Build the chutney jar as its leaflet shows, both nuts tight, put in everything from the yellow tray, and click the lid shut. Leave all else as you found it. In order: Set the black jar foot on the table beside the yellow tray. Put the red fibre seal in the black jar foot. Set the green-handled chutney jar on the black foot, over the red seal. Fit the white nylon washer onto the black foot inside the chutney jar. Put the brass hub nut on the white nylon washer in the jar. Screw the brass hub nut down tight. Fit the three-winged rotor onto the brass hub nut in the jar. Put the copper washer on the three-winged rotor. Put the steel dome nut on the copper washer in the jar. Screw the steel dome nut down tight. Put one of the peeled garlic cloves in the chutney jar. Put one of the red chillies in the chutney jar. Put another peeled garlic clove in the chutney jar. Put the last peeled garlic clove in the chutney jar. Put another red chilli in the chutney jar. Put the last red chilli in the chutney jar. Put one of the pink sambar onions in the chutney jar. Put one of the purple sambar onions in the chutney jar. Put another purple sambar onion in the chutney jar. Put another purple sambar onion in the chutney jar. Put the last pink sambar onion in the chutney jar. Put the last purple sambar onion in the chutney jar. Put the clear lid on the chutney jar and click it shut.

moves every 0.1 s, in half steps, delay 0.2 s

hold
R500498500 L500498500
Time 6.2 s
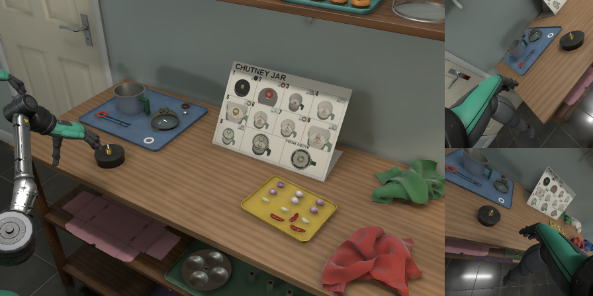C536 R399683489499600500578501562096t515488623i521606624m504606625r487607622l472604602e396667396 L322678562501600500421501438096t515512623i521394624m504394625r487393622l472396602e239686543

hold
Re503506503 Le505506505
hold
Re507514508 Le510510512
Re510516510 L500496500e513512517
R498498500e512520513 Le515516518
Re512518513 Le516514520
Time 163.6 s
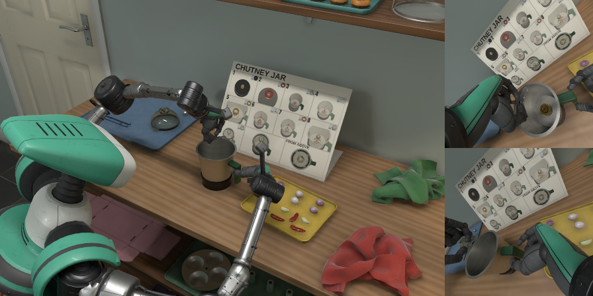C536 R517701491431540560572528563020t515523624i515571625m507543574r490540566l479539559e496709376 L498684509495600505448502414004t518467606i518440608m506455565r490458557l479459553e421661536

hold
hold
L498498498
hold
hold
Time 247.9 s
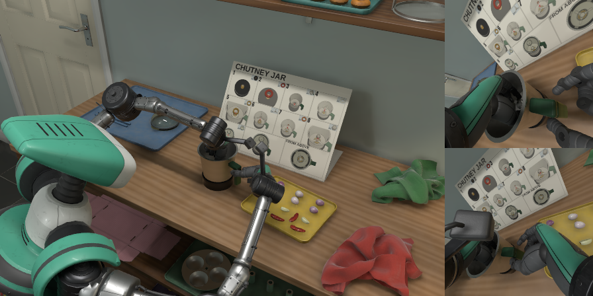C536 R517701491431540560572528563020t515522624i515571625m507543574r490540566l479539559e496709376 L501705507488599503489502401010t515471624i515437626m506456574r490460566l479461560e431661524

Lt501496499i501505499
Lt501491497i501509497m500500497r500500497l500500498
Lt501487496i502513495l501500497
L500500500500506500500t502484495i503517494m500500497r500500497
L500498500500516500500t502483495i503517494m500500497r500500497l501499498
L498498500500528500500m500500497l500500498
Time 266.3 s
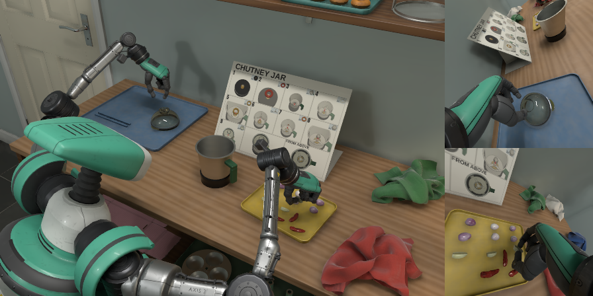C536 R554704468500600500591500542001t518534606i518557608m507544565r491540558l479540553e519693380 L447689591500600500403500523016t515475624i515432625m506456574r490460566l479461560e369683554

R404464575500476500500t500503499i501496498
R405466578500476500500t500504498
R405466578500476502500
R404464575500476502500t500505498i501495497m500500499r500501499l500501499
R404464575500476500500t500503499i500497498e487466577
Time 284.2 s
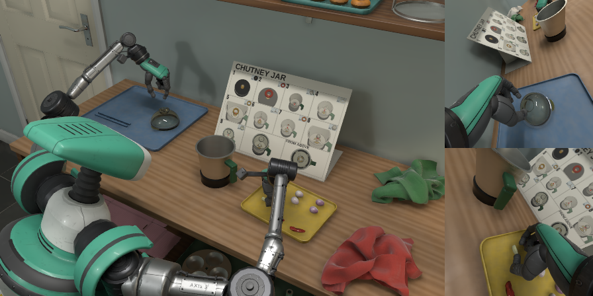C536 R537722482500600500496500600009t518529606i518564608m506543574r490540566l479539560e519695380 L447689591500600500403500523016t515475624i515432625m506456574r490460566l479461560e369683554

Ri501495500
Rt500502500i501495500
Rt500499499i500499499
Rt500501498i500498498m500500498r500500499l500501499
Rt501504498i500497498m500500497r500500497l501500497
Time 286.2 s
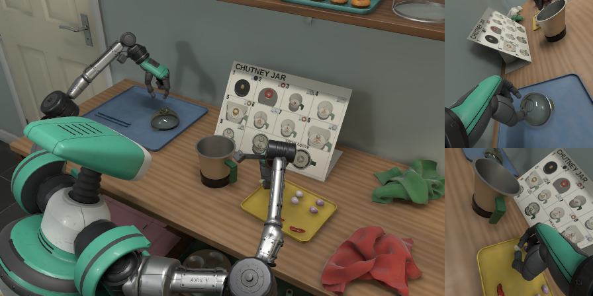C536 R533701485500600500494500600001t517535606i518557608m506544563r490542557l478541551e520688387 L447689591500600500403500523016t515475624i515432625m506456574r490460566l479461560e369683554

R413448561500486500500
R403468569500484500500e494470564
R400482572500484500500e490470565
R403486569500486500500
R423496555500488500500
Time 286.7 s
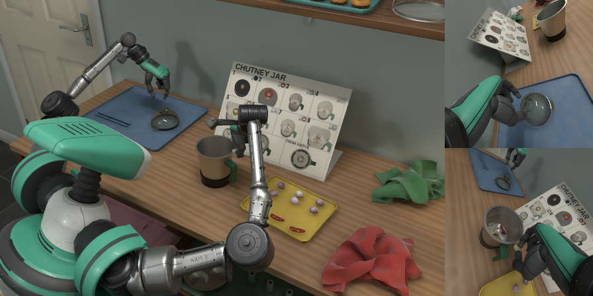C536 R510689502500600500481500598001t517535606i518557608m506545562r490543556l478542551e518678404 L447689591500600500403500523016t515475624i515432625m506456574r490460566l479461560e369683554

R452514534
R478520516502496500500
R493512505
R498502500i501494496
hold
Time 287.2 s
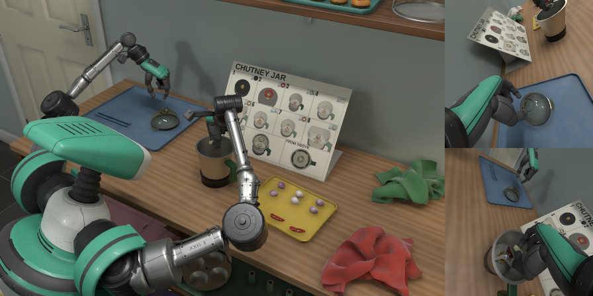C536 R498691510500600500475500597001t517535606i518557608m506545562r490543556l478542551e517678412 L447689591500600500403500523016t515475624i515432625m506456574r490460566l479461560e369683554

hold
R500520500
R500542500t501504499i501495497
R500552500t500501500i500498499
R498546500t500499500i500501500e506516489
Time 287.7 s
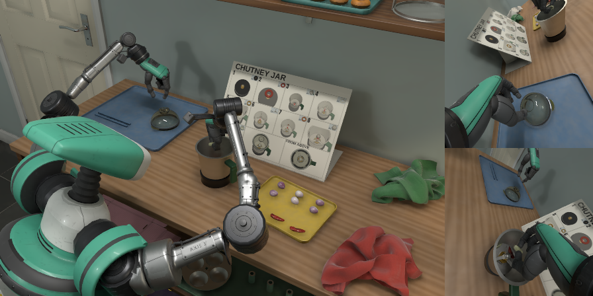C536 R498695511500600500475500597001t517535606i518557608m506545562r490543556l478542551e518680411 L447689591500600500403500523016t515475624i515432625m506456574r490460566l479461560e369683554

R498526500t500499500e503504488
R498508500t500498500i500502500e501500496
Rt500497500i500502500
R500498498t500497500i499503500
R500472498t500499500i499504500m500499504r500498503l501498502
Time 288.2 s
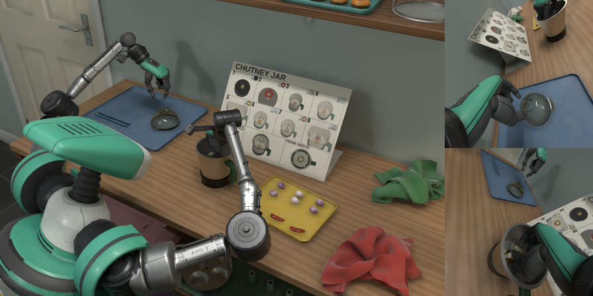C536 R498702510500600500475500597005t517532606i518559608m506545562r490543556l478542551e519682410 L447689591500600500403500523016t515475624i515432625m506456574r490460566l479461560e369683554

R503450495t500499500m500498507r500499503l500499503
R516428483m500499508r500498506l501498506
R534426465t500498500i500503499m500500506r500500504l500500504
R561458438500498500500m500500504r500500502l500500502e504494454
R582500418500496500500t500498500r500500502l500500502e511518429
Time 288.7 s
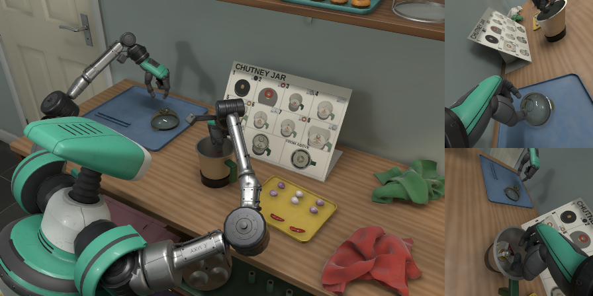C536 R502688507500600500475500597009t517530606i518564608m506543571r490541562l478540556e518678409 L447689591500600500403500523016t515475624i515432625m506456574r490460566l479461560e369683554

R591526409500496500500t500498500i500502500m500500502e513536423
R591540409498496502500t500497500i500503500r500500502e508542424
R589540411498496500500t499497500i499503500r500500502l501500501e502536427
R589540411498496500500i499503500e498530436
R587542413498496500500t499497500i499503500r500499501e493528439
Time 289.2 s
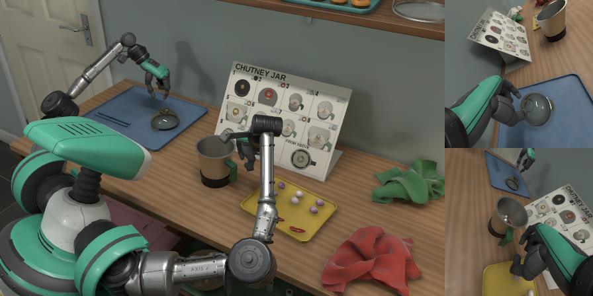C536 R525694483500600500472500596015t517526606i517568607m506543574r490541564l478540558e520686389 L447689591500600500403500523016t515475624i515432625m506456574r490460566l479461560e369683554

R582548418500496500500t500497500i500503500r500499501l500499501e493526449
R565564436e491528455
R544576458498498500500i500501500e490526461
R521574478
R506558493
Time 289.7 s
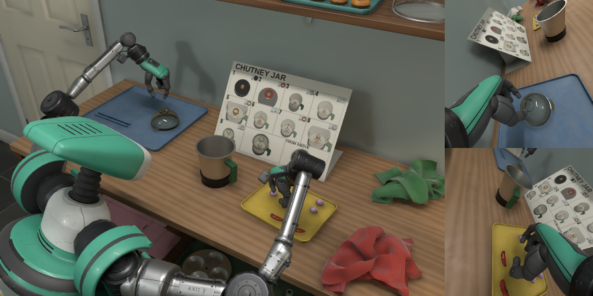C536 R544710464500600500469500595020t517522606i517572607m506543574r490540566l479539560e518694375 L447689591500600500403500523016t515475624i515432625m506456574r490460566l479461560e369683554

R500530500
R500508500
hold
hold
R491510502
R485522505t500503500i500497500
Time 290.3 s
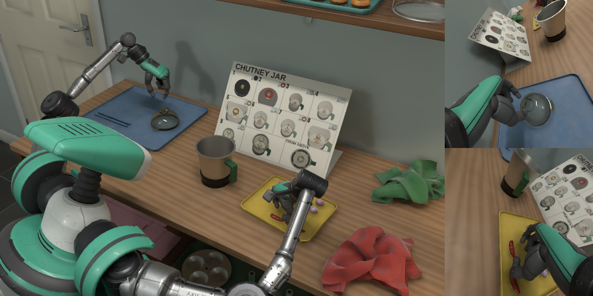C536 R545718463500600500468500595020t517522606i517572607m506543574r490540566l479539560e517696373 L447689591500600500403500523016t515475624i515432625m506456574r490460566l479461560e369683554

R489530504t501505500i501495500
R496528501
R498516502i500495500
Ri500495500
R498502500t500502500
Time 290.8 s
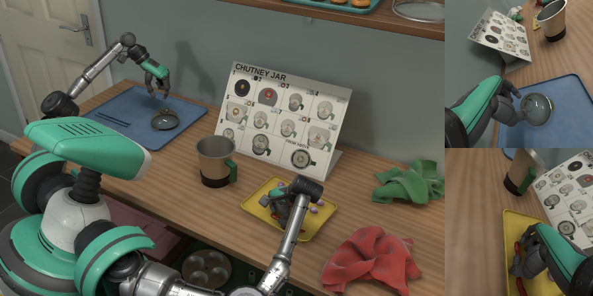C536 R543724464500600500469500595014t517527606i518567607m506543574r490540566l479539560e516698371 L447689591500600500403500523016t515475624i515432625m506456574r490460566l479461560e369683554

Rt500503500i501496500
Rt500504500i500496501
Rt500504500i500496501
Ri500496501
Rt500503500i501495500
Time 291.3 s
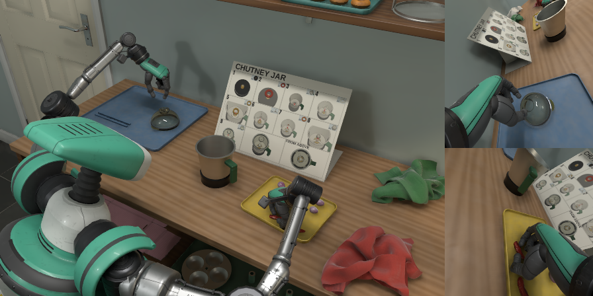C536 R543724464500600500469500595006t517531606i518560607m506543574r490540566l479539560e516698371 L447689591500600500403500523016t515475624i515432625m506456574r490460566l479461560e369683554

Rt500503500i501495500
Rt500500499i500499499
Rt501502498i500498498m500500498r500500498l500501498
Rt501505497i501496497m500500497r500500497l501500497
Rm500500497r500500497l501501497
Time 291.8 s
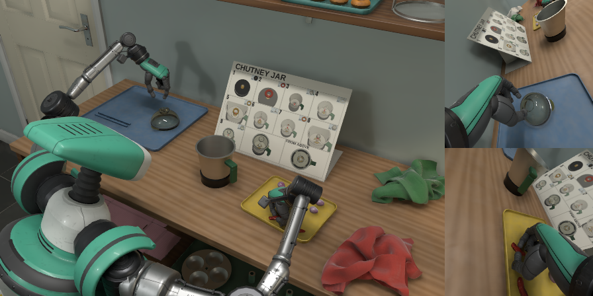C536 R543724464500600500469500595003t517533606i519557607m506543574r490540566l478539560e516698371 L447689591500600500403500523016t515475624i515432625m506456574r490460566l479461560e369683554

Rt501505498i501495499m500500497r500500497l501501497
Rm500500497r500500497
Rt500503499i500496499m500500497r500500497l500500498
Rt500502499i500497499m500500497r500501497l500500498
hold
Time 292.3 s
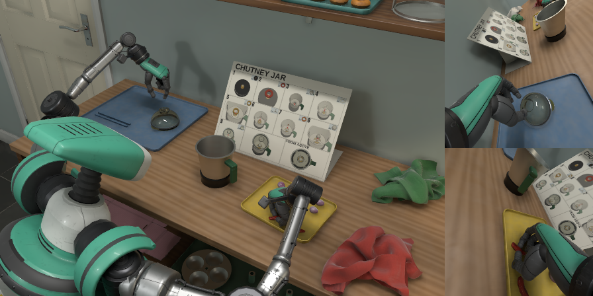C536 R543724464500600500469500595001t518534606i519557607m507544569r490540561l479540555e516698371 L447689591500600500403500523016t515475624i515432625m506456574r490460566l479461560e369683554

hold
R500480500
R500454500
R492424507
R482406515500502500500r500501501l500500501e507468526
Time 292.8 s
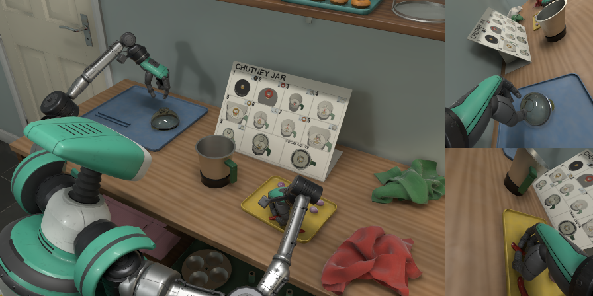C536 R543722464500600500468500595001t518534606i519557607m507544567r490541559l479540553e517697372 L447689591500600500403500523016t515475624i515432625m506456574r490460566l479461560e369683554

R466402532500504500500e508464537
R450412550500504500500e510462549
R434432569500506500500e507466551
R421448581500508500500t500504498i500496499
R414462586500508500500
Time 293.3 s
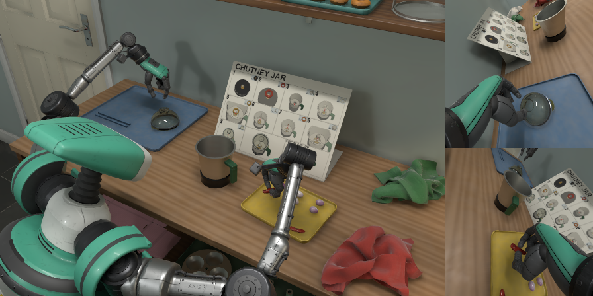C536 R535698473500600500471500596001t518534606i519556607m507543566r490542560l478540554e519688383 L447689591500600500403500523016t515475624i515432625m506456574r490460566l479461560e369683554

R413466589500506500500t501505498i501495498m500501499r499500498l500501499
R413468589502506500500t501507497i501494497m500501498r499501498l500501498e495462571
R413470587502508500500
R416476584502508500500m500501498r500501498l500501498
R424488576502506500500
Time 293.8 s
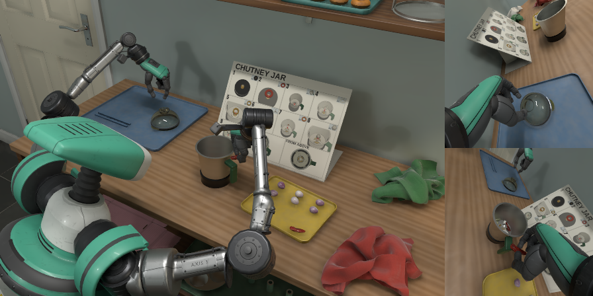C536 R511688497500600499478501597001t518534607i519555607m507544565r490542558l478541553e518679403 L447689591500600500403500523016t515475624i515432625m506456574r490460566l479461560e369683554

R450512549502504500500
R479534520e503504507
R497528503
hold
R498500500
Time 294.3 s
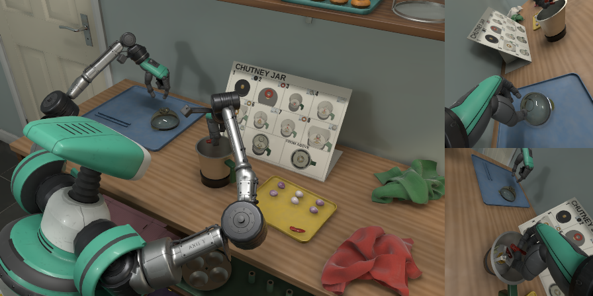C536 R498690511500600499482501598001t518534607i519555607m507545563r490543556l478542551e517677412 L447689591500600500403500523016t515475624i515432625m506456574r490460566l479461560e369683554

hold
R500504500
R500520498
R500540498t500506497i501496499m500500499
R500550500t500502499i500499500m500500499
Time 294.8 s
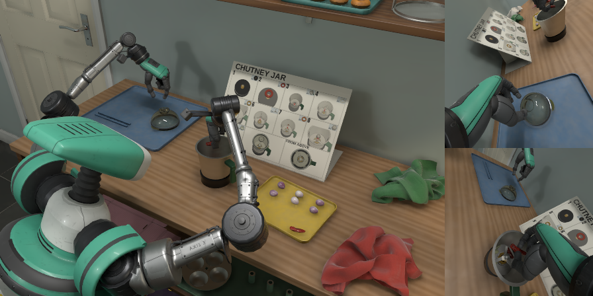C536 R498692511500600500482500598001t518534607i519555607m507545563r490543556l478542551e517678411 L447689591500600500403500523016t515475624i515432625m506456574r490460566l479461560e369683554

R502546500t500499500i500501500m500500501
R500528500t500498500m500500501
Rt500498500i500502500
Rt500497500i499503500
R500494498i499505500m500499503r500498502l500499501
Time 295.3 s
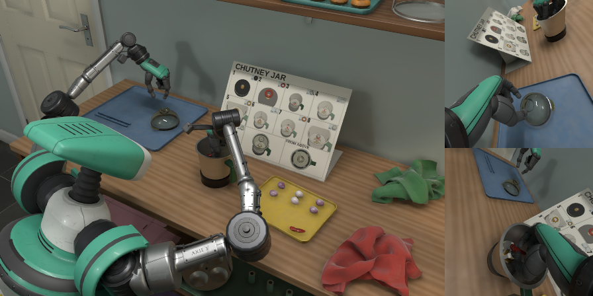C536 R498702511500600500482500598003t518533607i519556608m507545564r490543556l478542551e519682410 L447689591500600500403500523016t515475624i515432625m506456574r490460566l479461560e369683554

R500476498t500500499m500499506r500499504l501498505
R503454497t500500499i500503500m500500506l500499503
R514432485i500502500m500500506r500497504l501499505e492470500
R532424468500496498500t500499500i500502500m500499504r500499505l501499504e494472489
R558454443500492498500m500499503r500499505e504494462
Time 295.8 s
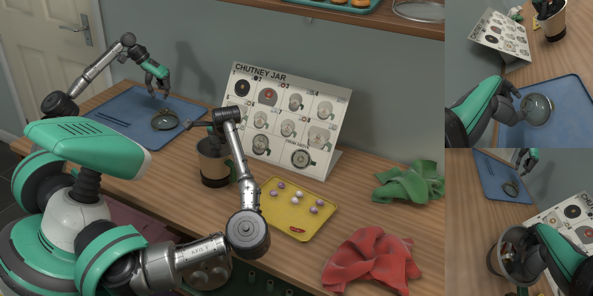C536 R499695510500600500482500598007t518531606i518562608m507544570r490542560l478540555e518679410 L447689591500600500403500523016t515475624i515432625m506456574r490460566l479461560e369683554

R578498423500490500500t499498500i499502500e512518437
R588528415500490502500m500500501l500500501
R588538415498488500500t500497500i500503500
R586540414498488500500i500502500
R586540414498488500500t500497501i500503500e499530438
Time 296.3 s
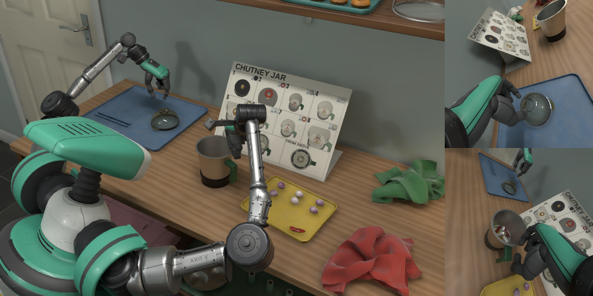C536 R517691492500600501474499597010t517529606i517565608m507543574r490540566l479539559e520684395 L447689591500600500403500523016t515475624i515432625m506456574r490460566l479461560e369683554

R586540414498488500500e495524446
R586540414500488500500t499498500i499502500e494524452
R586540414500488500500e496522464
R586544416498488500500t500498500i500502500e494518470
R580546423498490500500
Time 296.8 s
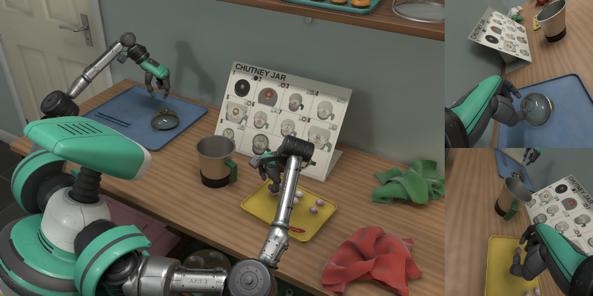C536 R538701471500600501464499593015t517526607i517568608m507543574r490540566l478539559e519690382 L447689591500600500403500523016t515475624i515432625m506456574r490460566l479461560e369683554

R568550433498490500500i500501500
R542550458
R516546483
R503528497
R500510500
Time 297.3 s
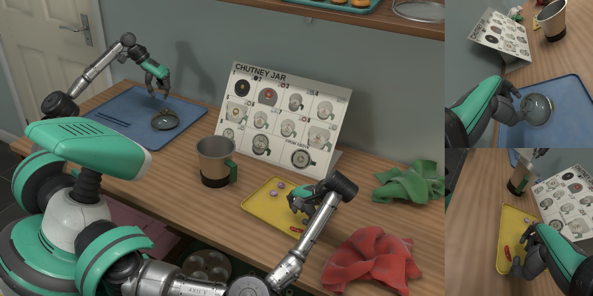C536 R558715452500600500456500590018t517524607i517570608m507543574r490540566l478539559e518696376 L447689591500600500403500523016t515475624i515432625m506456574r490460566l479461560e369683554

hold
hold
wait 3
R500496500
hold
hold
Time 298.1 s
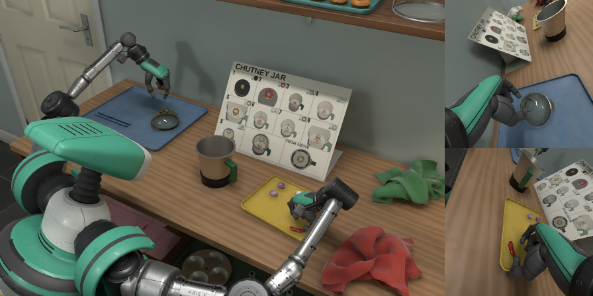C536 R558718452500600500456500590018t517524607i517570608m507543574r490540566l478539559e518697375 L447689591500600500403500523016t515475624i515432625m506456574r490460566l479461560e369683554

R498500500
hold
R496506499
R489518502
R487526501t500505500i500495500
R492530500
R496522499i501495500
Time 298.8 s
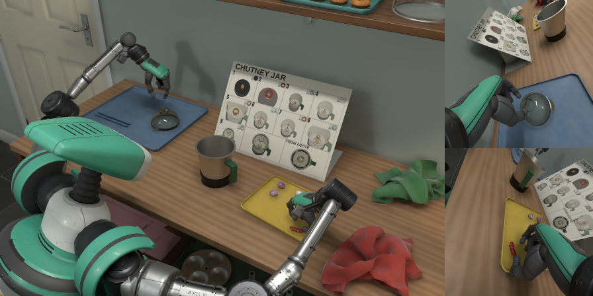C536 R556721453500600500456500590018t517524607i517570608m507543574r490540566l478539559e517698374 L447689591500600500403500523016t515475624i515432625m506456574r490460566l479461560e369683554

R498510500i501495500
Rt500501500i500495500
Rt500502500i500495501
Rt500503500i500495501
Rt501504500i501495500
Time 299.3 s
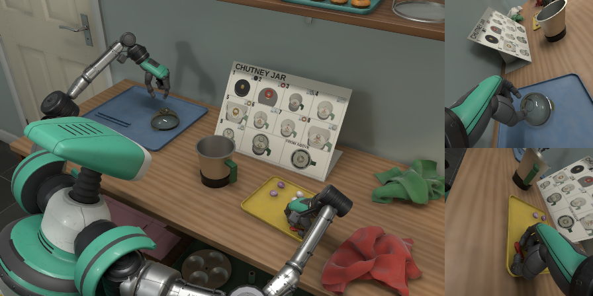C536 R556724453500600500456500590008t517529607i518561608m507543574r490540566l478539559e517699373 L447689591500600500403500523016t515475624i515432625m506456574r490460566l479461560e369683554

Rt501504500i501495500
Rt500500499i500499500
Rt500501498i500498498
Rt501504497i501496497m500500497r500500497l501500497
Rt501506497i501495497
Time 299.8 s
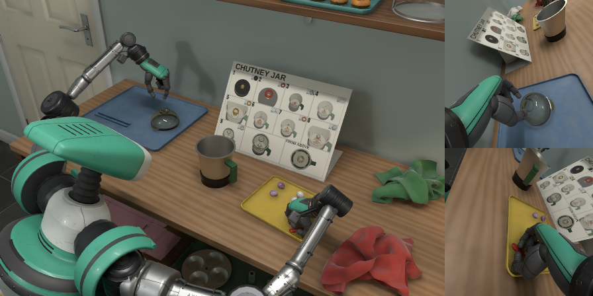C536 R556724453500600500456500590003t517532607i519557608m507543574r490540566l478539559e517699373 L447689591500600500403500523016t515475624i515432625m506456574r490460566l479461560e369683554

Rm500500497r500500497
Rt500502499i500496499m500500497r500500497l501500498
Rm500500497l500500498
Rm500500497r500501498
Rl500501499
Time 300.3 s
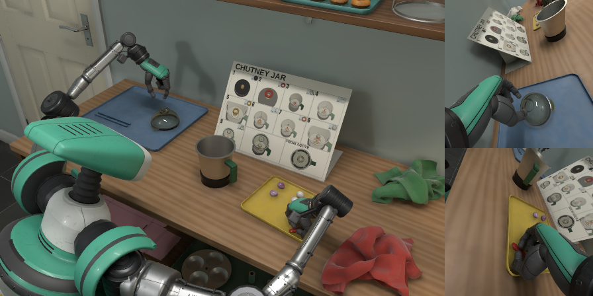C536 R556724452500600500456500590001t518534606i519557607m507544569r490540562l479539556e517699372 L447689591500600500403500523016t515475624i515432625m506456574r490460566l479461560e369683554

hold
hold
R500480502
R497456503
R487428512e504474517
R472414525500498500500t500503499i501495498m500501499r500501499l500501499e507464526
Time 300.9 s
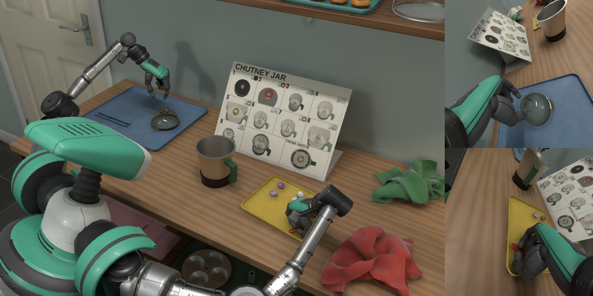C536 R556721453500600500456500590001t518534606i519557608m507544567r490541560l479540554e517698374 L447689591500600500403500523016t515475624i515432625m506456574r490460566l479461560e369683554

R451420547
R432438567500498500500t500504498i501494497m500501498r500501498l500501498
R421452579500496500500
R417460582
R414464584500498500500t500506497i501495498e505478550
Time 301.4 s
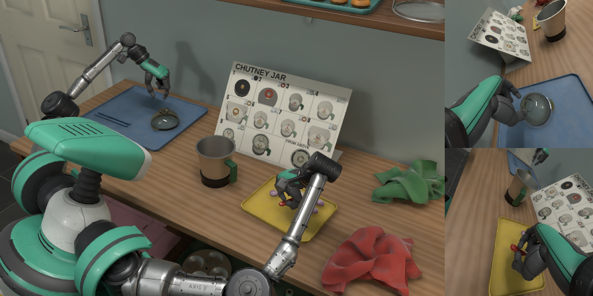C536 R546703463500600500455500589001t518534607i519555607m507545566r490542559l478541553e519692380 L447689591500600500403500523016t515475624i515432625m506456574r490460566l479461560e369683554

R414462586502498500500i501494498m500500499r500501499e502474556
R414464586502496500500e500472564
R414466584e497472569
R414466584500498500500t500507496m500500499r499501499l500500499e492470574
R414462584502496500500e485464577
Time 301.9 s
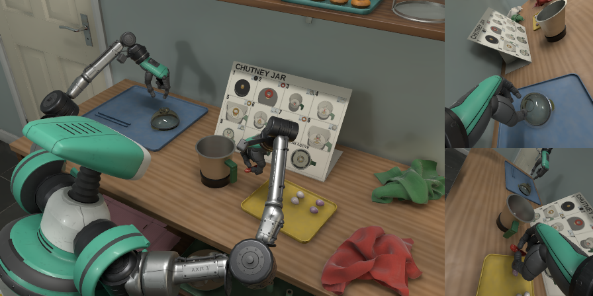C536 R523693486500600500452500588001t517534607i519555608m507545564r490542557l478542552e520685396 L447689591500600500403500523016t515475624i515432625m506456574r490460566l479461560e369682554

R417474580
R427486572502498500500
R453512545
R482532519
R497526503
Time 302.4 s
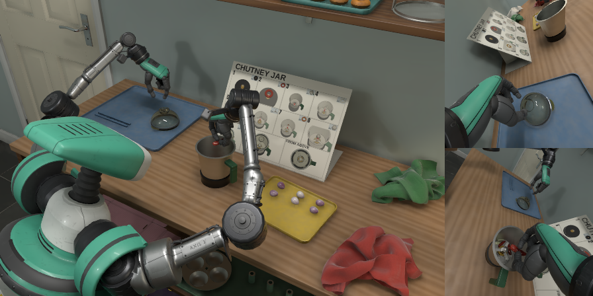C536 R499686509500600499450501586001t517534607i519555608m507545563r489543557l478542551e516678417 L447689591500600500403500523016t515475624i515432625m506456574r490460566l479461560e369683554

hold
hold
hold
R500522498
R500542500t501505497i501496498r500500499e507514485
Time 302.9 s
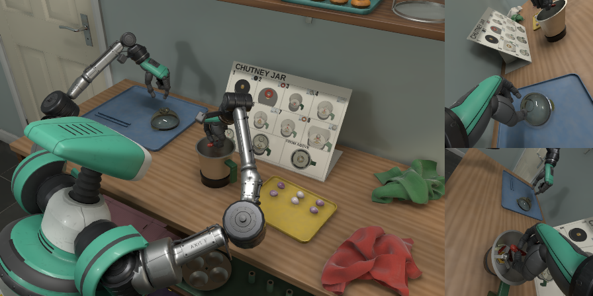C536 R498690510500600500450500586001t517534607i519555608m507545563r489543557l478542551e517680417 L447689591500600500403500523016t515475624i515432625m506456574r490460566l479461560e369683554

R500550500t500502499i500499499
R498546500t500499500i500501500r500500501
R498530500t500498500r500500501
Rt500497500i500502500
Rt500497500i500503500
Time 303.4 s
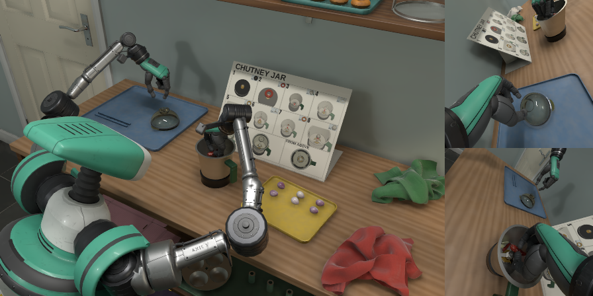C536 R498701510500600500450500586002t517533607i519555608m507545563r490543557l478542551e519685414 L447689591500600500403500523016t515475624i515432625m506456574r490460566l479461560e369683554

R500496500i499506500m500499504r500500502l500499501
R500486500t500501499m500500506r500497504l501498505
R500470500m499500506r500499503l500499504
R498454500m499500506r500500502l500499502
R498446498m500499504r500500502l500500502
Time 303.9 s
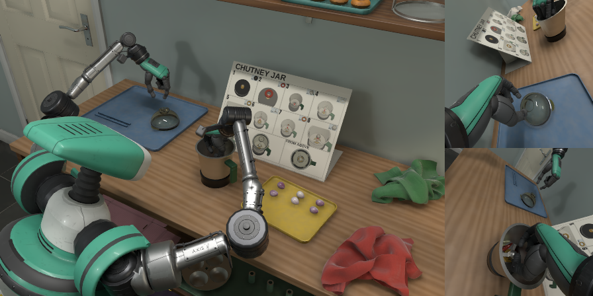C536 R498700511500600500450500586007t517530607i518561608m507544568r490541560l478540554e518683415 L447689591500600500403500523016t515475624i515432625m506456574r490460566l479461560e369683554

R498450498m500499503
R500464500m500500502r500500502
R500480500r500500502l501500502
Rr500500502
Rr500500502
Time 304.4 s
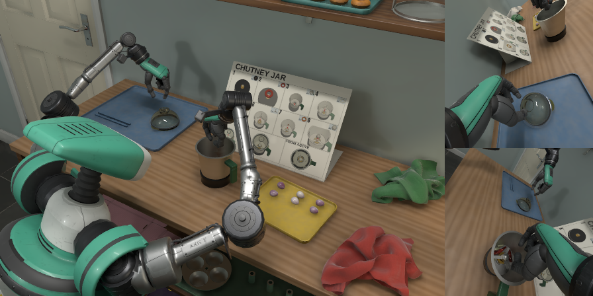C536 R498688511500600500450500586006t517531606i518562608m506543573r490541563l478540557e516679417 L447689591500600500403500523016t515475624i515432625m506456574r490460566l479461560e369683554

Rl500500501
Rr500499501
Rr500499501
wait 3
R498490498
R498482498e496486501
R498484500
